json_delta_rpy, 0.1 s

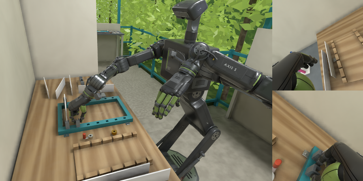R 645 21 897, 3 1 -100, 100 -1 3, 5, tips 15 32 125, 15 61 126, 7 45 64, -10 43 57, -22 41 52. L 349 339 1106, -1 0 -100, -97 -25 1, 96, tips 15 12 123, 21 -106 124, 4 -106 125, -13 -107 122, -28 -104 102. Base. Camera 687 793 1434, -38 -82 -43, -92 39 7

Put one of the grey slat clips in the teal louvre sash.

{"right": {"rotation": {"roll": -0.2, "pitch": 0.1, "yaw": 0.0}, "grip": 0.00, "thumb": {"thumb_x": -0.8, "thumb_y": -5.7, "thumb_z": 2.3}, "index": {"index_x": -0.9, "index_y": 4.9, "index_z": 2.4}}}
